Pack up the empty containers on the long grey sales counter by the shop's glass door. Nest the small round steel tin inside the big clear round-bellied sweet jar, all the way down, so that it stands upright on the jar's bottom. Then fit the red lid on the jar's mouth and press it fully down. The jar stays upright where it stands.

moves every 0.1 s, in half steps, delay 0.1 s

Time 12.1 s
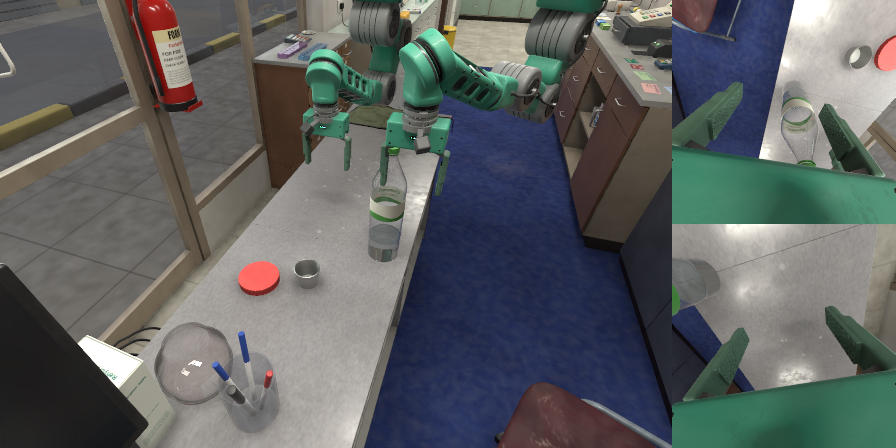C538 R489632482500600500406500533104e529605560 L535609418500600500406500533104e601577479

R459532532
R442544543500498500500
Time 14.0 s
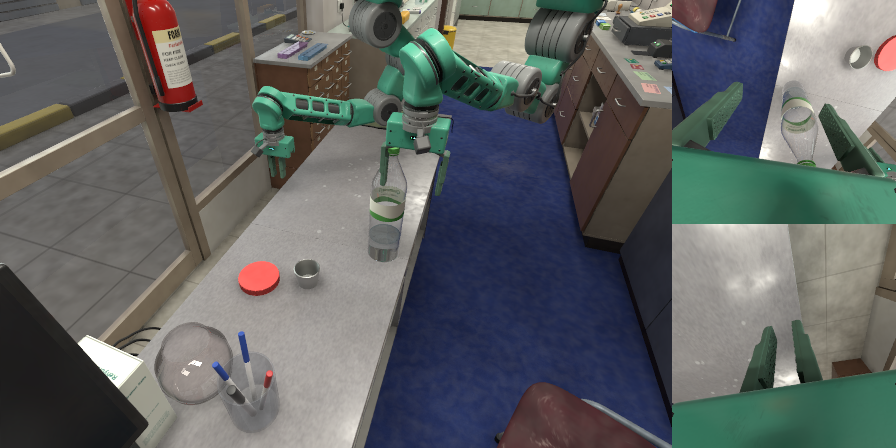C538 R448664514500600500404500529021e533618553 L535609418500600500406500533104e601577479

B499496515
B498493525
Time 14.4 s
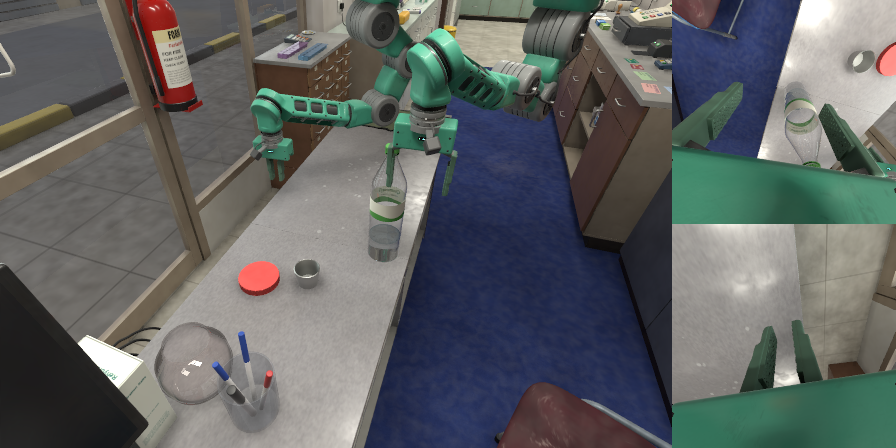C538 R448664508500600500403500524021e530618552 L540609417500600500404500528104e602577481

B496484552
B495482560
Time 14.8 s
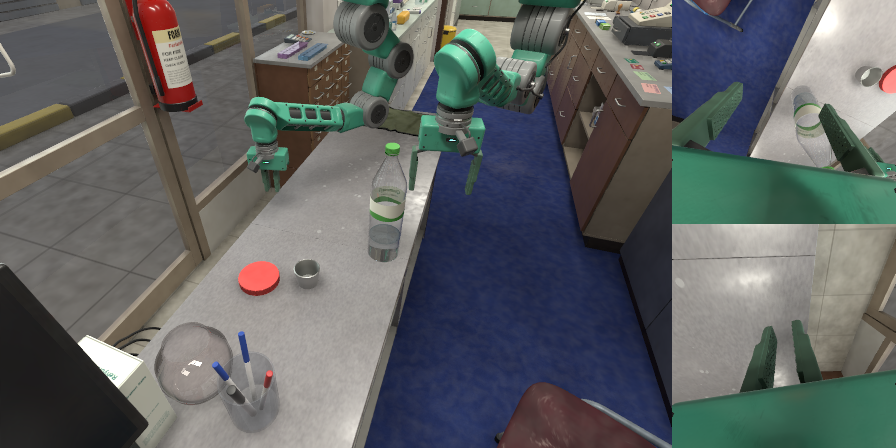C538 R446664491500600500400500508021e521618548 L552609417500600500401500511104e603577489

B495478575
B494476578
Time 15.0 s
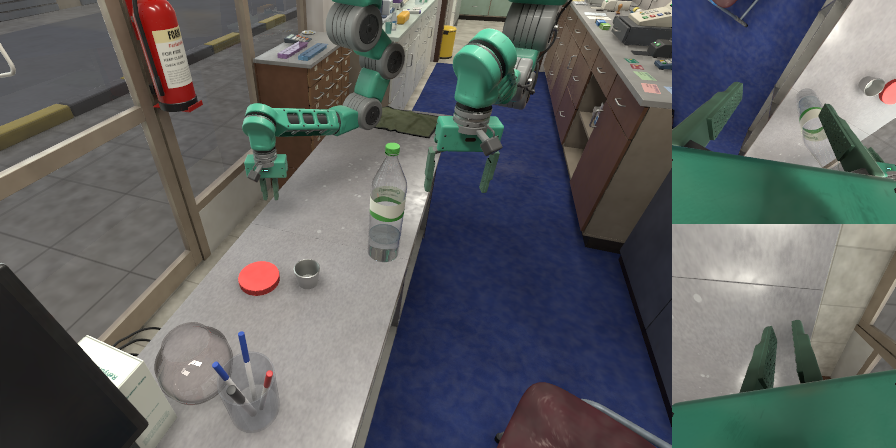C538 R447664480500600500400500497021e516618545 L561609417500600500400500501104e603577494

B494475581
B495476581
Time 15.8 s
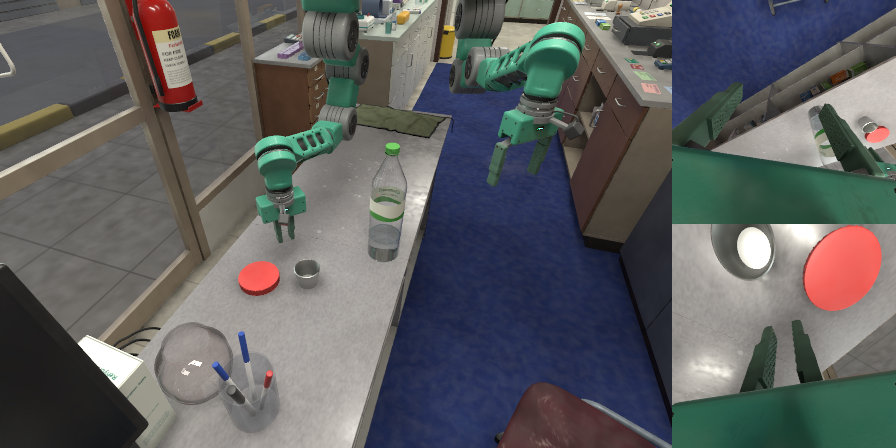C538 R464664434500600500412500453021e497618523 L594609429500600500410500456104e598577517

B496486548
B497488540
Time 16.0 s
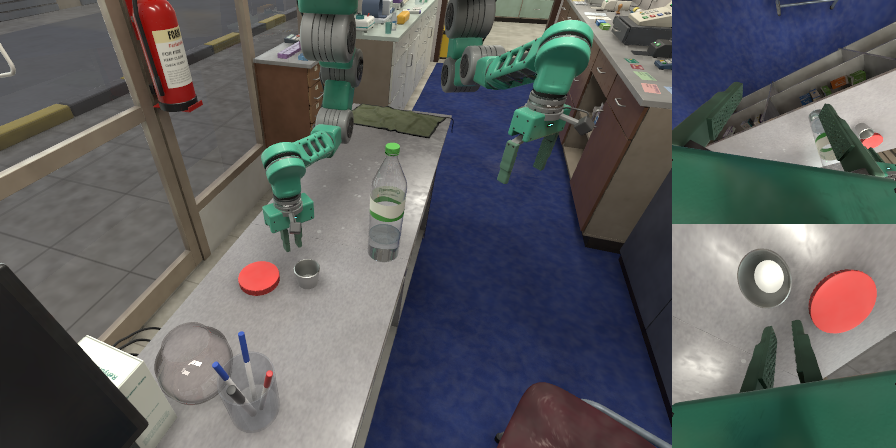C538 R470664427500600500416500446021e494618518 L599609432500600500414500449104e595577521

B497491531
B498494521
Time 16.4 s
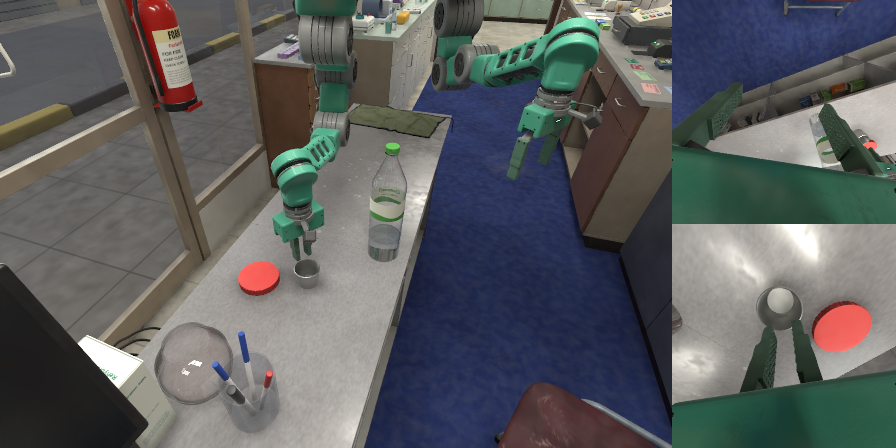C538 R475664421500600500421500439021e492618512 L604609437500600500419500442104e593577525

hold
hold
R500502500
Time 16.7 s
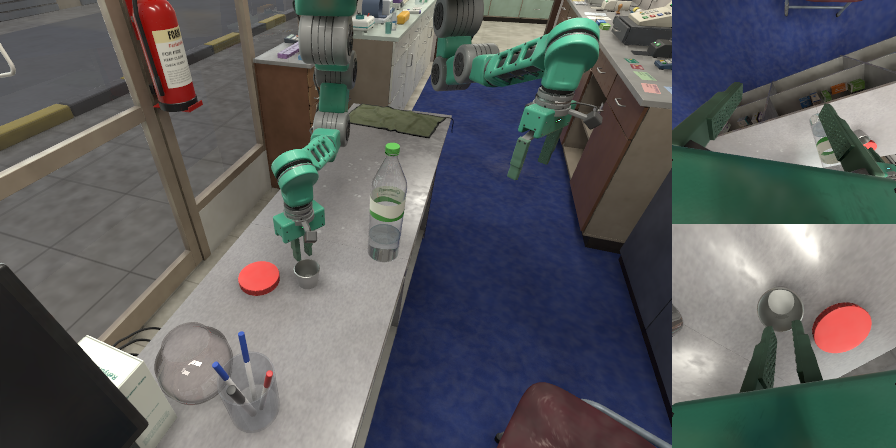C538 R475664421500600500421500439021e492618512 L604609437500600500419500442104e592577525

R506516494
R510528490
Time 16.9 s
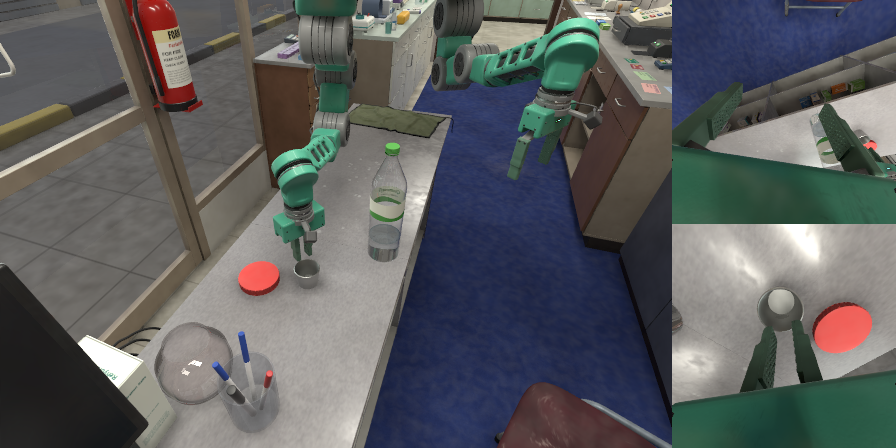C538 R475664421500600500421500439021e492618512 L604609437500600500419500442104e592577525

R510536490
R506534494
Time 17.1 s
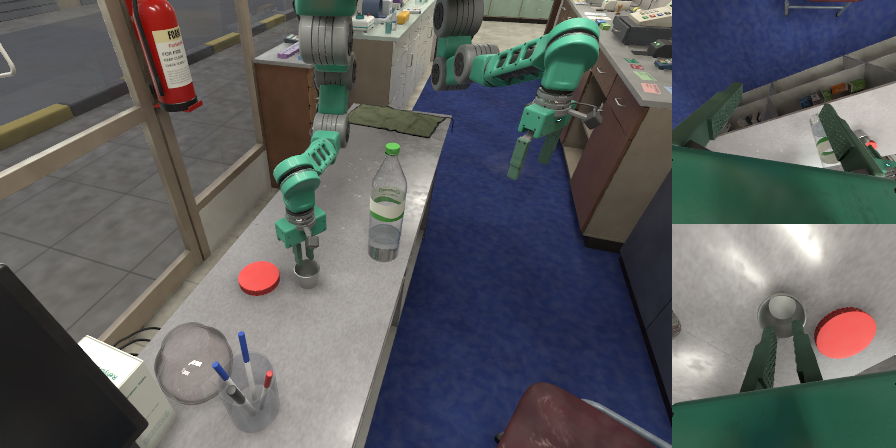C538 R477668419500600500421500439021e492619512 L604609437500600500419500442104e592577525

R504530497
R502526501500500500516
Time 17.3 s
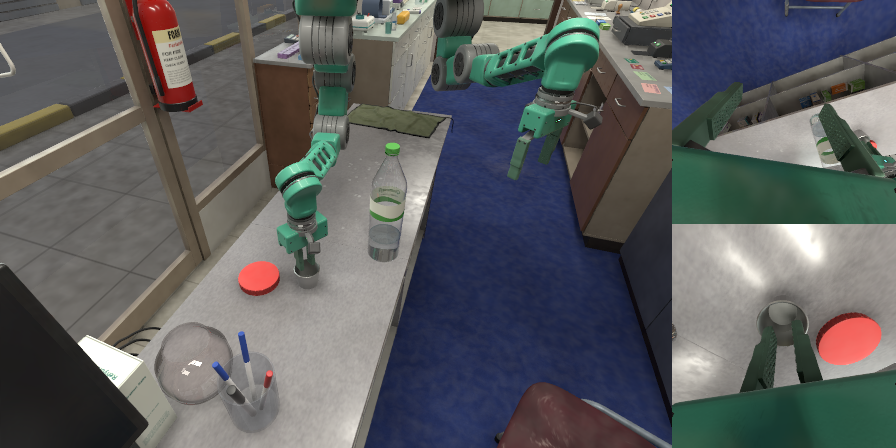C538 R477671419500600500421500439021e492620511 L604609437500600500419500442104e592577525

R500516500
R500508500
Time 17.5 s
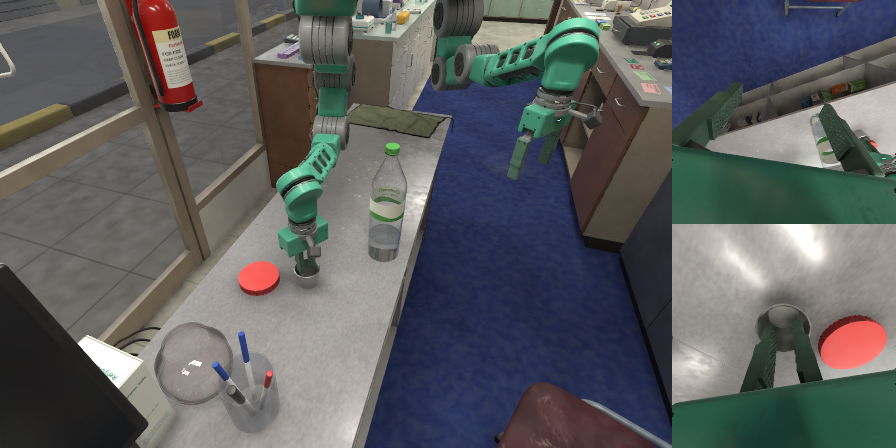C538 R477673419500600500421500439021e492621512 L604609437500600500419500442104e592577525

hold
R500500500
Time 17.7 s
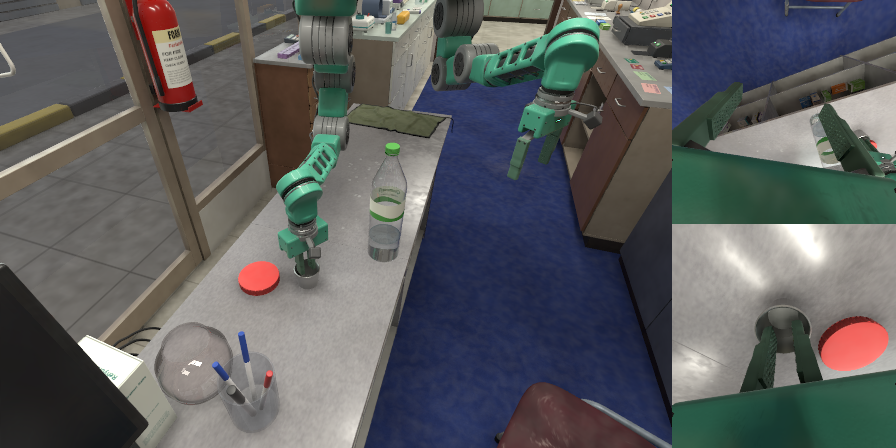C538 R477674419500600500421500439022e492621512 L604609437500600500419500442104e592577525

hold
hold
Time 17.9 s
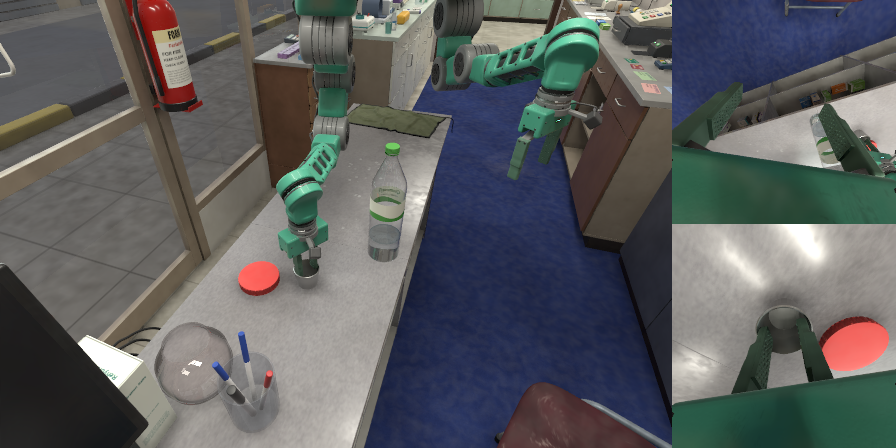C538 R477674419500600500421500439033e492621512 L604609437500600500419500442104e592577525

hold
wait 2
R498478499
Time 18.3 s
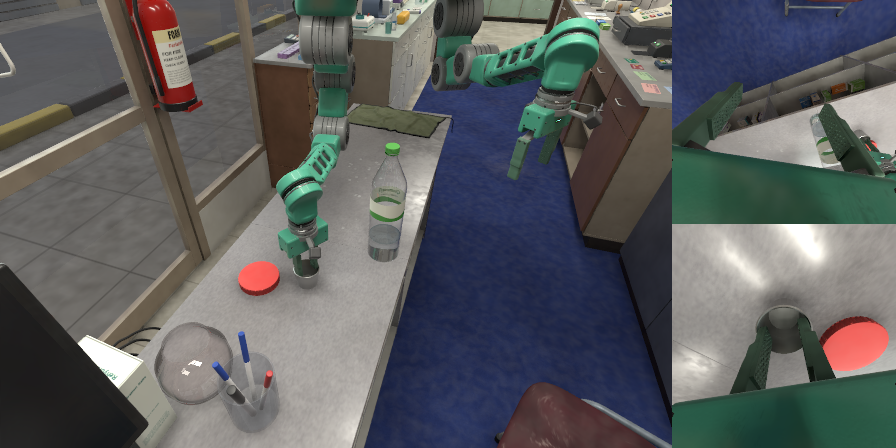C538 R477674419500600500421500439035e492621512 L604609437500600500419500442104e592577525

R496454495
R482434474
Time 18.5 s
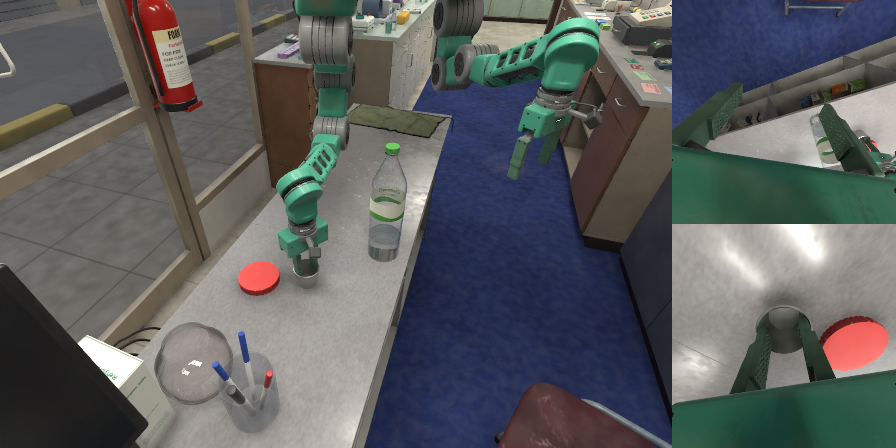C538 R477673419500600500421500439035e492621511 L604609437500600500419500442104e592577525

R468430455
R453434433
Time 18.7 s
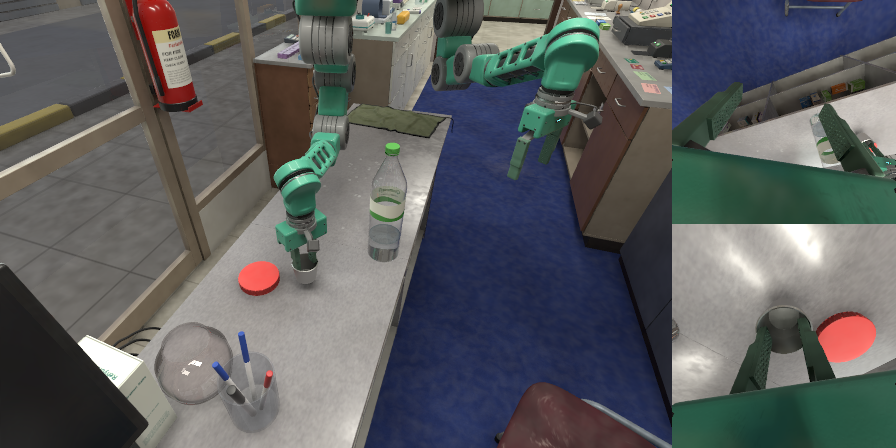C538 R476667417500600500421500439035e492620509 L604609437500600500419500442104e592577525

R442446423
R438452418
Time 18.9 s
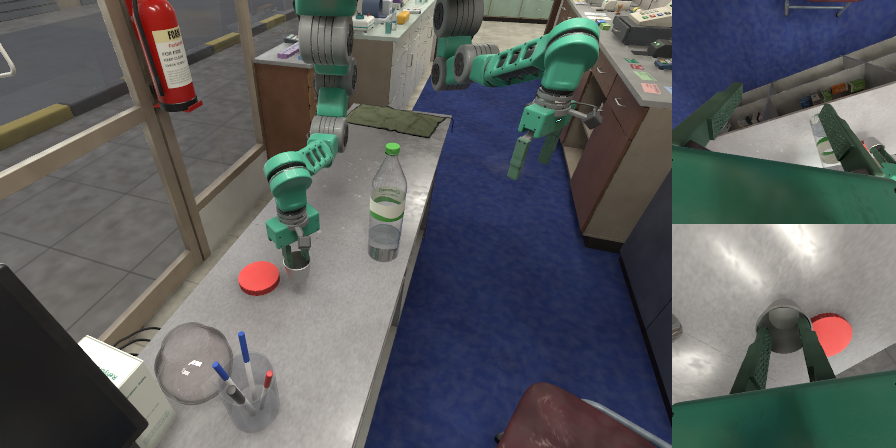C538 R472660411500600500421500439035e490618501 L604609437500600500419500442104e592577525

R436452417
R439452416
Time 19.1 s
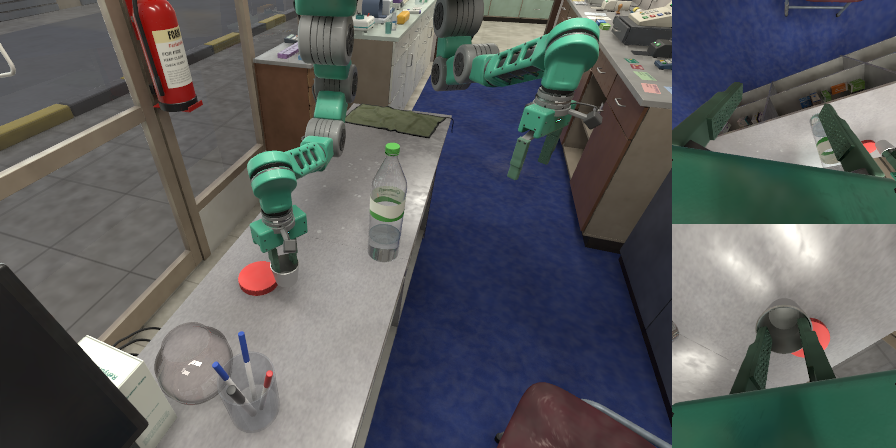C538 R465655403501600500421501439035e488616491 L604609437500600500419500442104e592577525

R441454417
R438454418
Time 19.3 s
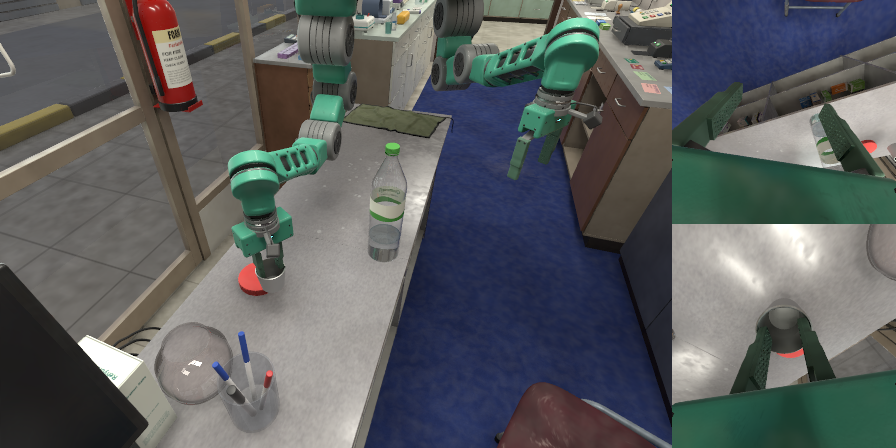C538 R459650395501600501421501439035e484613481 L604609437500600500419500442104e592577525

R438454418e463452414
R439452416e462448415
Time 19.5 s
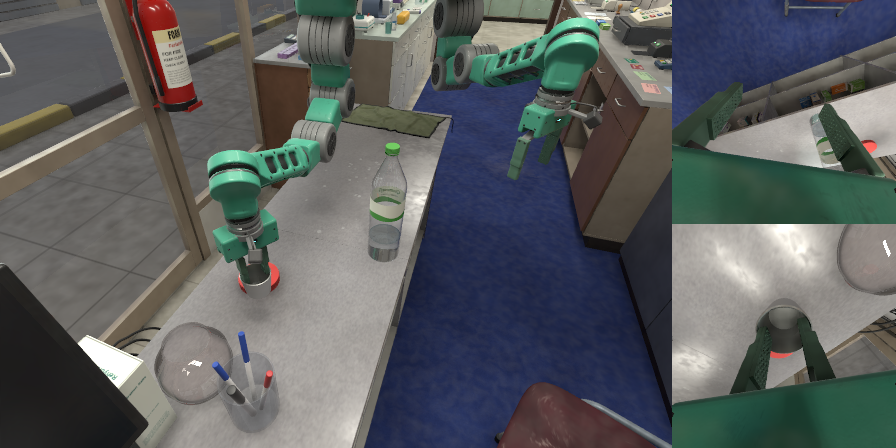C538 R453646386501600501421501439035e481609472 L604609437500600500419500442104e592577525

R439454416e459446416
R437460415e458446415
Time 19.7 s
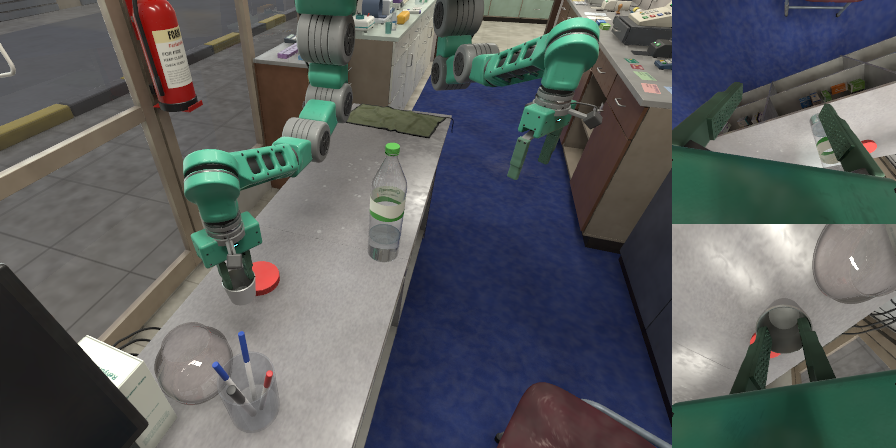C538 R447641378501600501421501439035e477603463 L604609437500600500419500442104e592576525

R436468412499502502500e460440419
R440482414
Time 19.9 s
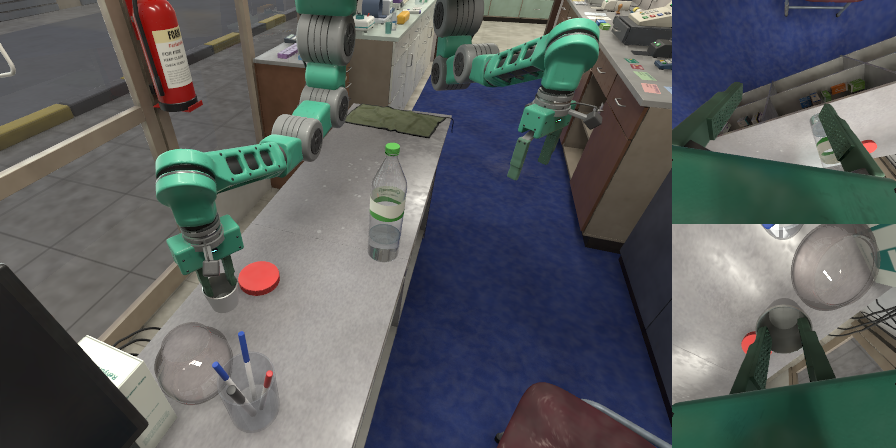C538 R440637370501600501421501439035e472597455 L604609437500600500419500442104e592577525

R443492421
R456502439
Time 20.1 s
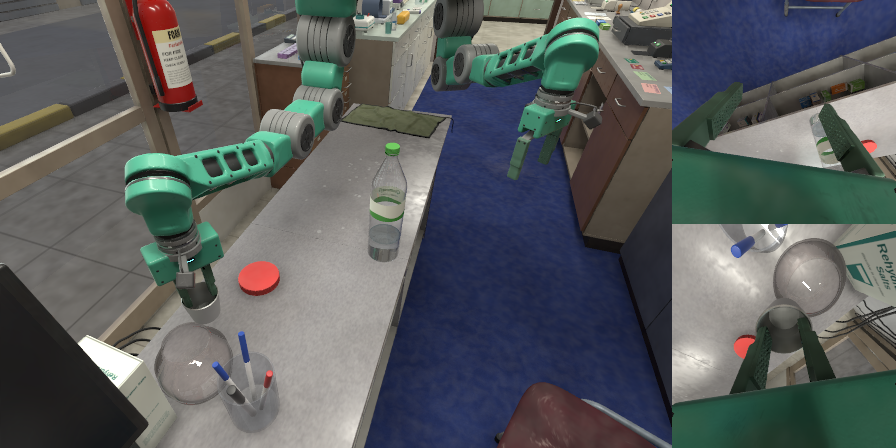C538 R434634361500600501420501439035e468591446 L604609437500600500419500442104e592577525

R470506459
R487510479
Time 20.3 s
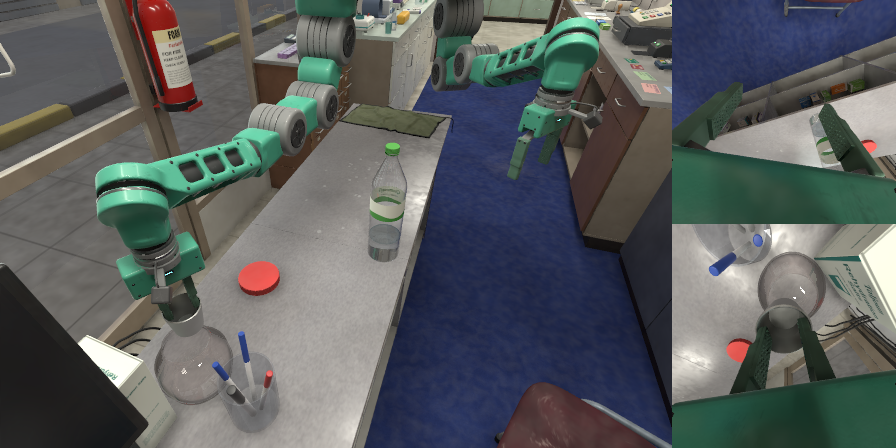C538 R429634355500600501420501440035e465585440 L604609437500600500419500442104e592577525

hold
R499504497497500501500
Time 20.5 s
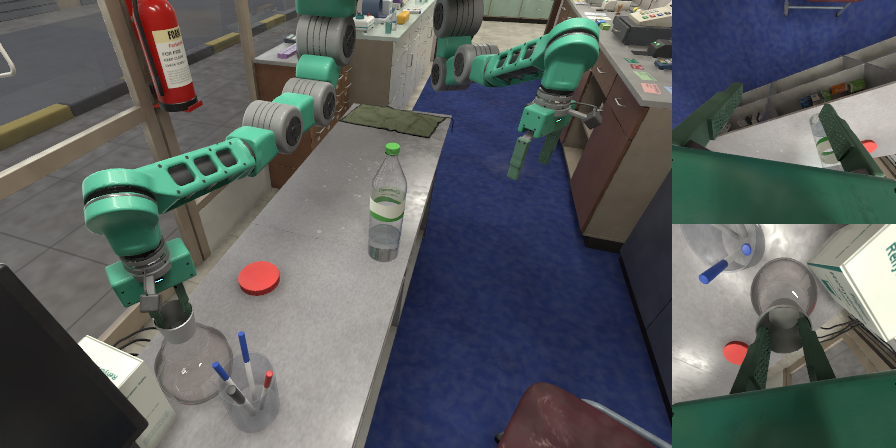C538 R427635352500600501420501439035e463583438 L604609437500600500419500442104e592577525

R500502500
R500500500
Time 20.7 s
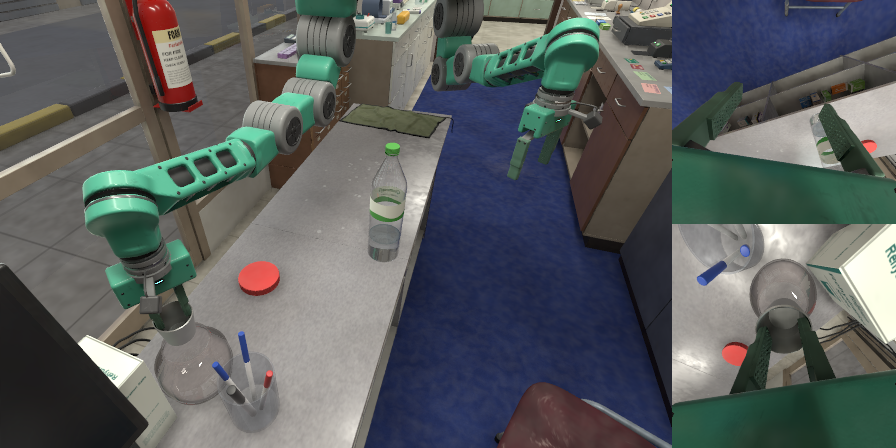C538 R427635352500600500420500439035e464584438 L604609437500600500419500442104e592577525

hold
hold
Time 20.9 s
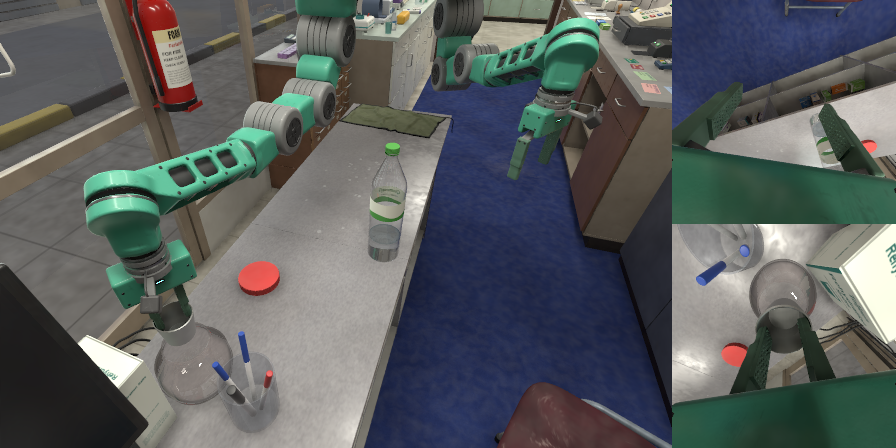C538 R427635352500600500420500439035e464584439 L604609437500600500419500442104e592577525

hold
R503522499
R505546498
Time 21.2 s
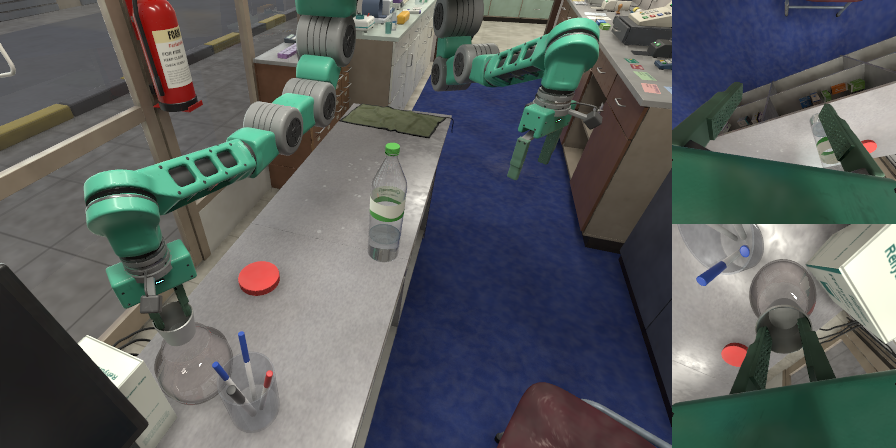C538 R427635352500600500420500439035e464584439 L604609437500600500419500442104e592577525

R505570498
R503578499
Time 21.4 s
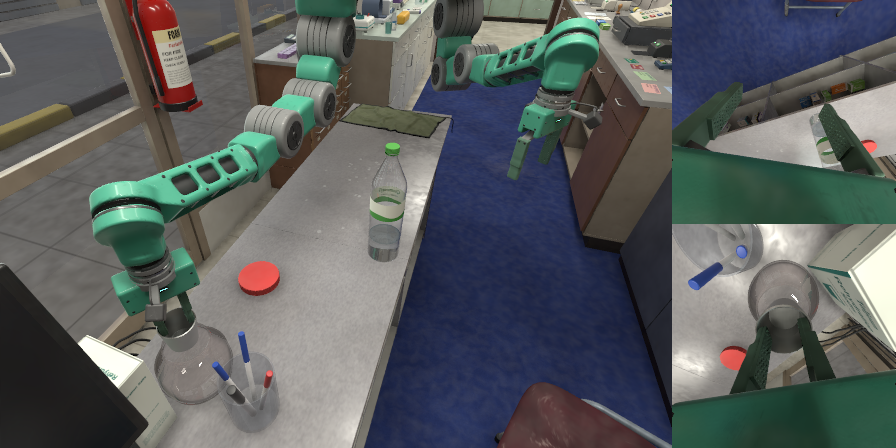C538 R428641352500600500420500439035e464586439 L604609437500600500419500442104e592577525

R500582500
R500582500
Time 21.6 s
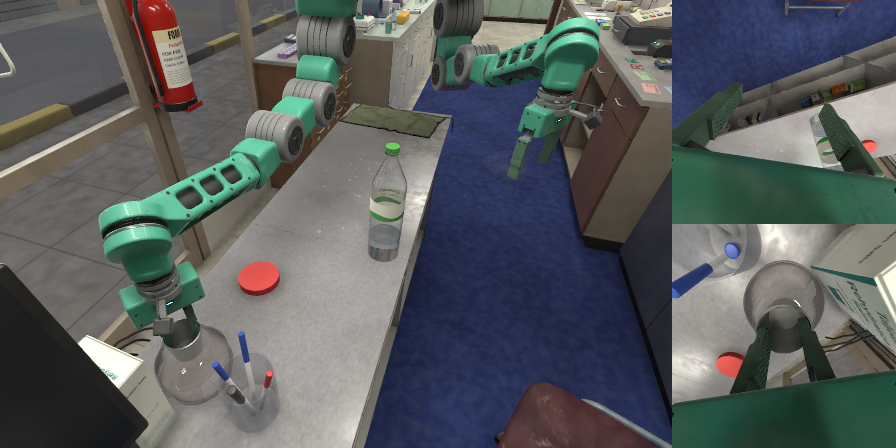C538 R428649352500600500420500440035e464589439 L604609437500600500419500442104e592577525

R500582500
R500580500
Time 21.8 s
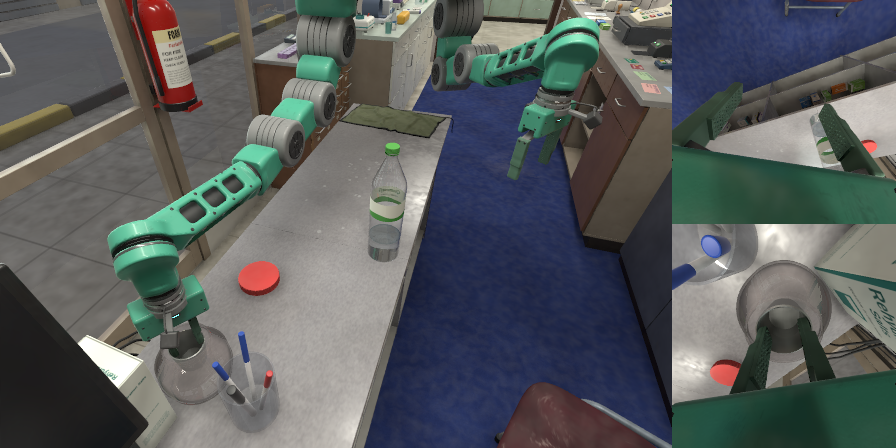C538 R428657352500600500420500439035e464592439 L604609437500600500419500442104e592577525

R498568499
R498554499
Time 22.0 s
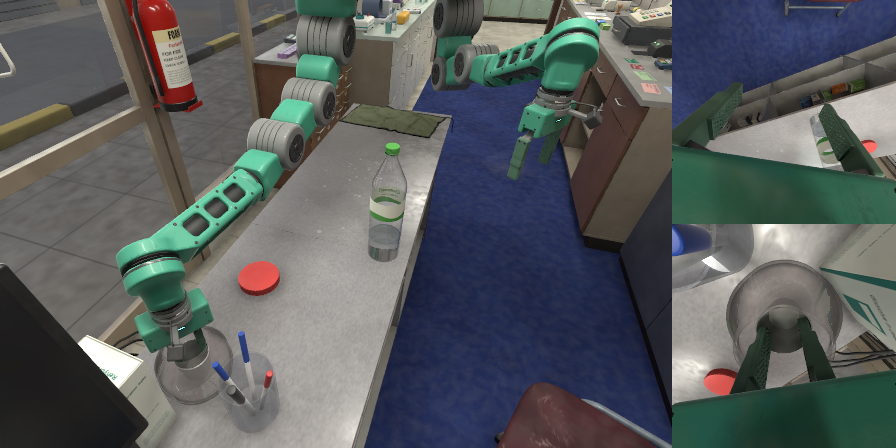C538 R428665352500600500420500439035e464594439 L604609437500600500419500442104e592577525

R499538497
R500526500
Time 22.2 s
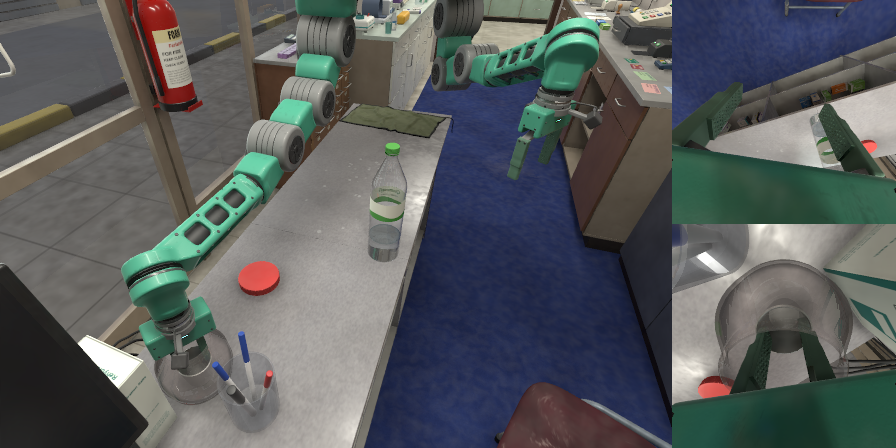C538 R428670352500600500420500439035e464594438 L604609437500600500419500442104e592577525

hold
hold
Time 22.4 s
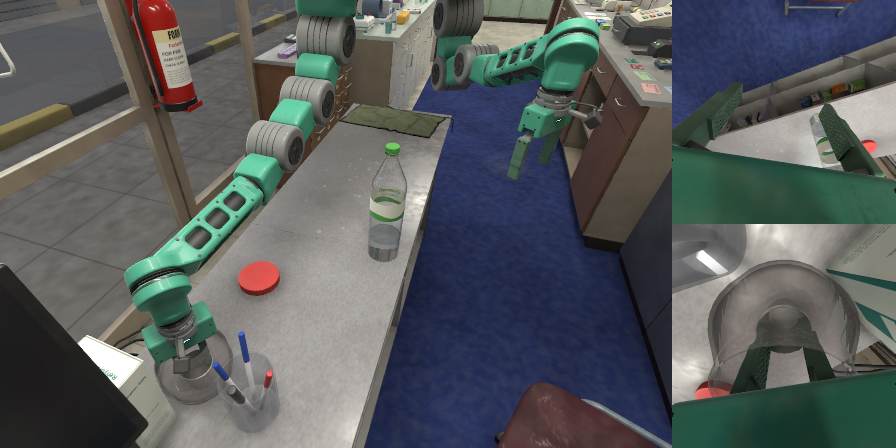C538 R428673352500600500420500440035e464594438 L604609437500600500419500442104e592577525

hold
R501500498500500500490
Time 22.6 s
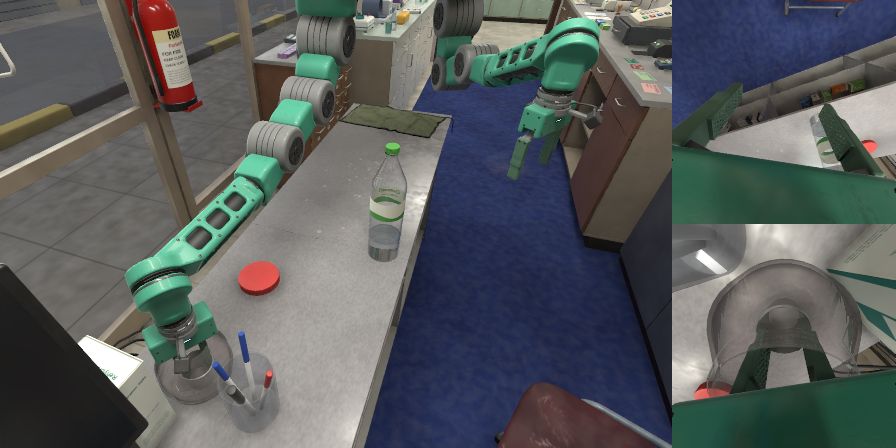C538 R428673352500600500420500440035e464595438 L604609437500600500419500442104e592577525

R500500500500500500490
R500500500500500500490
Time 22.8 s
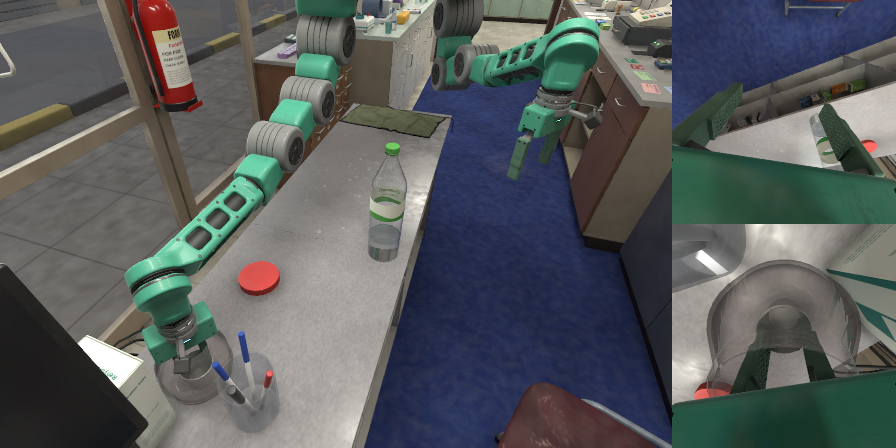C538 R428673352500600500420500440035e464595438 L604609437500600500419500442104e592577525

R498500499500500500490
R500500500500500500494
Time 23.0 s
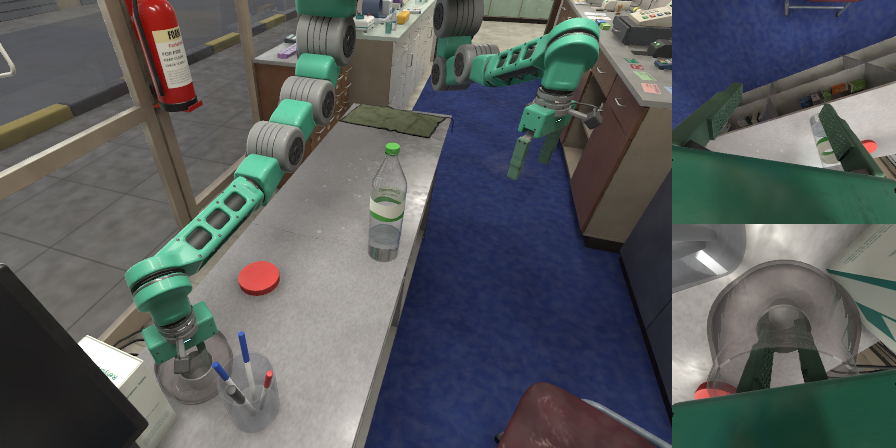C538 R428673352500600500420500440025e464595438 L604609437500600500419500442104e592577525

R500500500
hold
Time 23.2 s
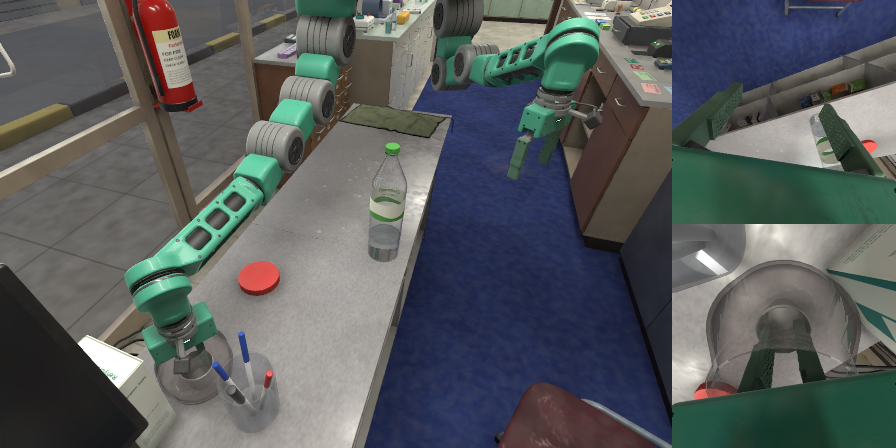C538 R428673352500600500420500440025e464595438 L604609437500600500419500442104e592577525

hold
hold
